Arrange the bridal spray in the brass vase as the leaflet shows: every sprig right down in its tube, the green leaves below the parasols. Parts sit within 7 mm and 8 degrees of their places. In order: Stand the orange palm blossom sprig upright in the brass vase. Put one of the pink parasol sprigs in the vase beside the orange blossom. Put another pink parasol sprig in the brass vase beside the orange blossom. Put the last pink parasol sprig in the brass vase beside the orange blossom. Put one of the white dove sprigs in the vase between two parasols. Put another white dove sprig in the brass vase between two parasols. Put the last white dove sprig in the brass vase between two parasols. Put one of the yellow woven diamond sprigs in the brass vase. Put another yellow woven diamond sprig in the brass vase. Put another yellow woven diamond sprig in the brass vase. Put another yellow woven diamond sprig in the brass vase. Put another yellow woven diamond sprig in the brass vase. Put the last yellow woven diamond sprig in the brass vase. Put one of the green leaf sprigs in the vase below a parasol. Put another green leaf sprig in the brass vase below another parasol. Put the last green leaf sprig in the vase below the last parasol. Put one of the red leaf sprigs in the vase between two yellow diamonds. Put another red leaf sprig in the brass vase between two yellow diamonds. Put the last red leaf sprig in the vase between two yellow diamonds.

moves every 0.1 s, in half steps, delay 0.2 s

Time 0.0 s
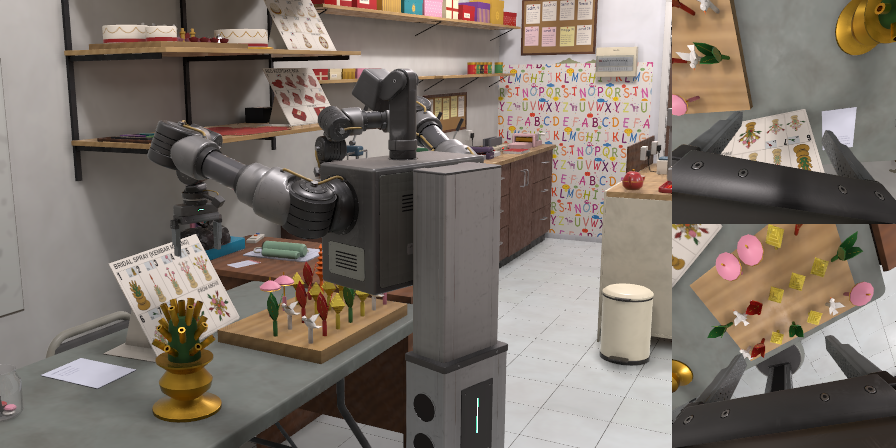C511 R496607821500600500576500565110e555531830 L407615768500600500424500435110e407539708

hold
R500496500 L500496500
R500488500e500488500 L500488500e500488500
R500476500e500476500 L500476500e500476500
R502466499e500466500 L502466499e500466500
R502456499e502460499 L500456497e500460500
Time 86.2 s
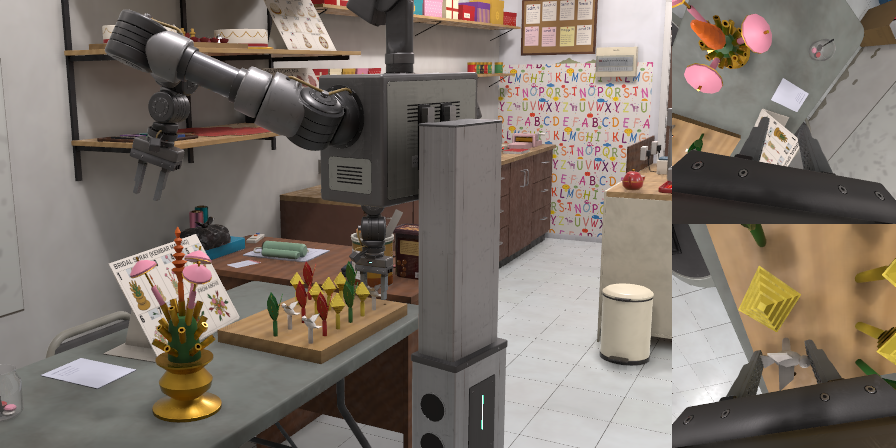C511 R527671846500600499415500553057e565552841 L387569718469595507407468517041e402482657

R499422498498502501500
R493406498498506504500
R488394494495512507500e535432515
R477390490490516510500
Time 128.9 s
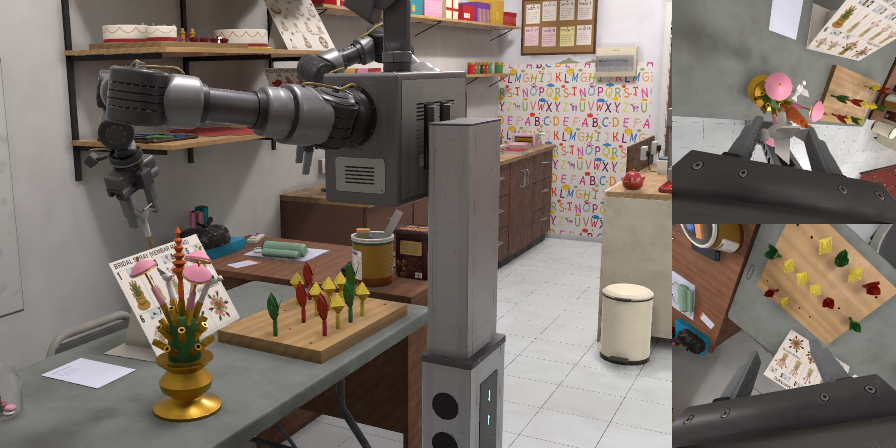C511 R473568834484594529530532410068e535478837 L396575673511593536547463580057e418507594

L501500504
hold
hold
hold
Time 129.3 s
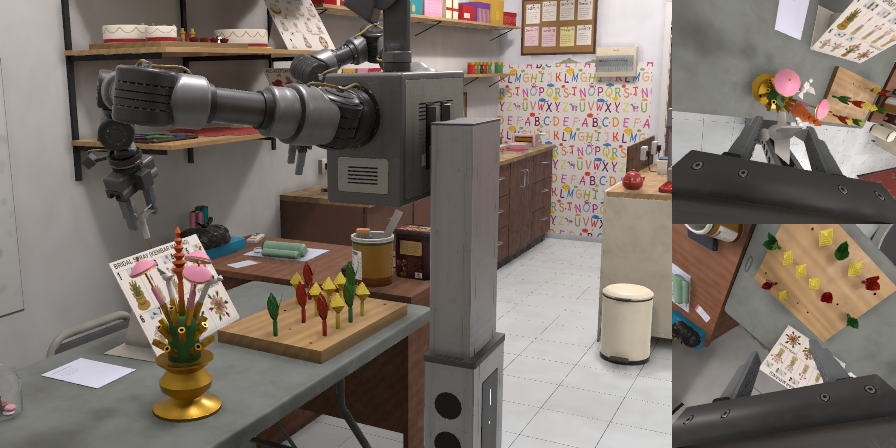C511 R469568833483594528532532411068e531478836 L397575670510593536545463581057e420507591

L500504497
L506518495500494497500
L514540492501490494500
L521568488498488491500
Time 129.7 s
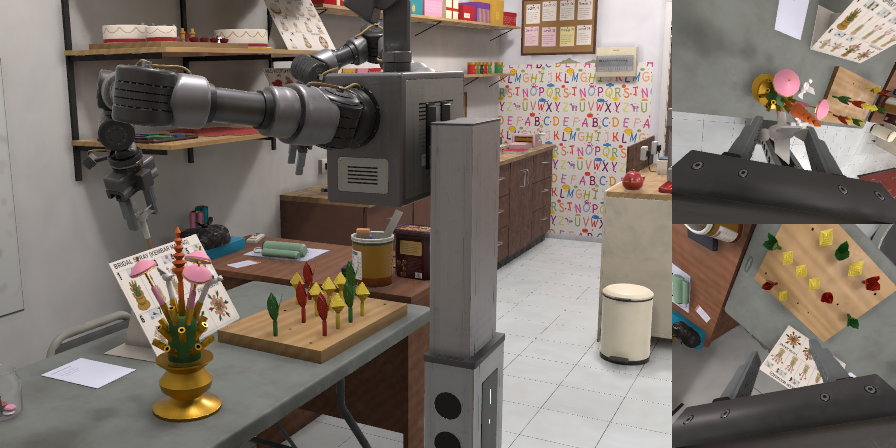C511 R469568833483594528532532411068e531478836 L397575670510593536545463581057e420507591

L527588489496488488500
L523592500497492492500
L517584515
L511566520500498500500
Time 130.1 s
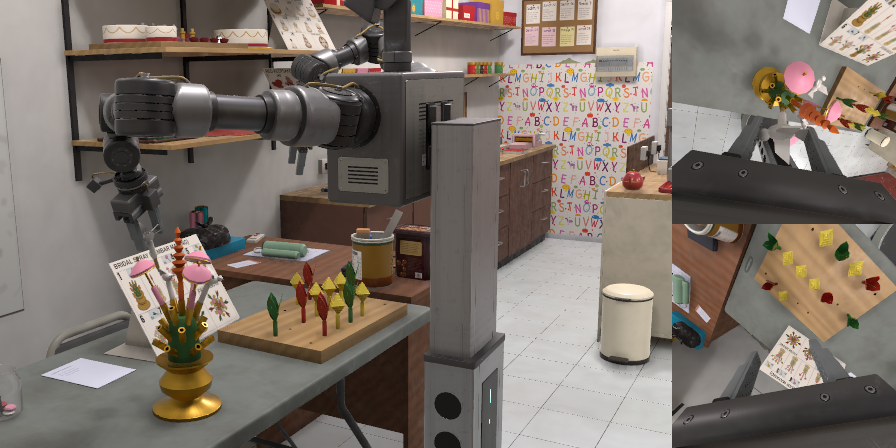C511 R469568833483594528532532411068e532478836 L401588668513592536536462585057e420513590

L509552518e489516519
L507536515
L506526511
L504514505
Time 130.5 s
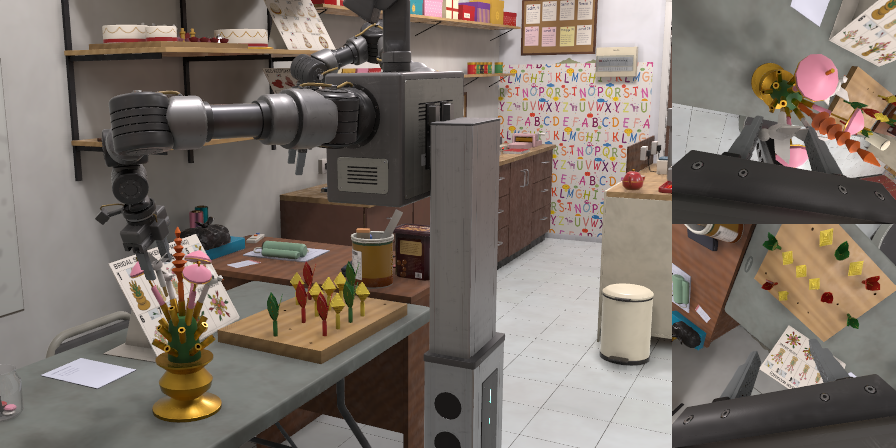C511 R469568833483594528532532411068e532478836 L404603671514592535534462586057e418519593

hold
hold
hold
hold
